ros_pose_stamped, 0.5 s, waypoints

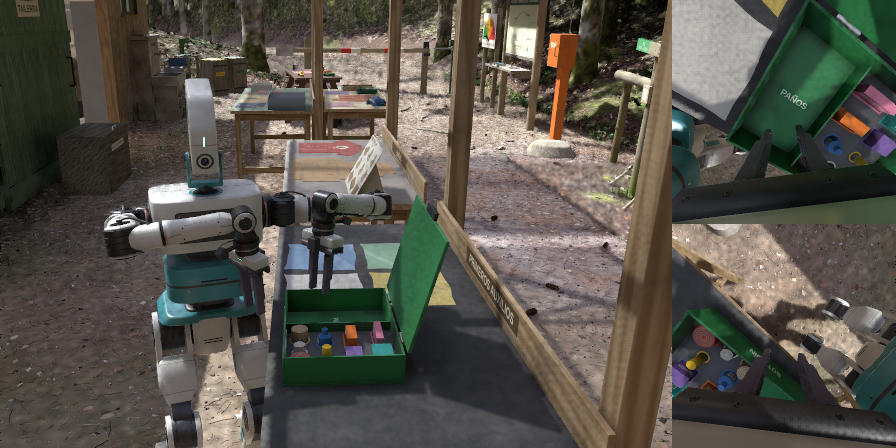R 374 75 134, -4 9 -100, -93 -36 1, 48. L 307 282 132, 4 -8 -100, 90 43 0, 44. Base. Camera 1885 -218 903, -89 31 -33, 33 94 1
right_pose: {position: {x: 0.3740, y: 0.0750, z: 0.1344}, orientation: {x: -0.825, y: 0.564, z: 0.042, w: 0.024}}
right_gripper: {position: 0.0483}
left_pose: {position: {x: 0.3070, y: 0.2825, z: 0.1316}, orientation: {x: 0.531, y: 0.846, z: -0.024, w: 0.039}}
left_gripper: {position: 0.0439}
base: {forward: 0.0000, left: 0.0000, turn_left: 0.000}

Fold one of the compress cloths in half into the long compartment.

right_pose: {position: {x: 0.3728, y: 0.0829, z: 0.1312}, orientation: {x: -0.831, y: 0.554, z: 0.043, w: 0.026}}
right_gripper: {position: 0.0453}
left_pose: {position: {x: 0.2950, y: 0.2748, z: 0.1331}, orientation: {x: 0.554, y: 0.831, z: -0.030, w: 0.043}}
left_gripper: {position: 0.0469}
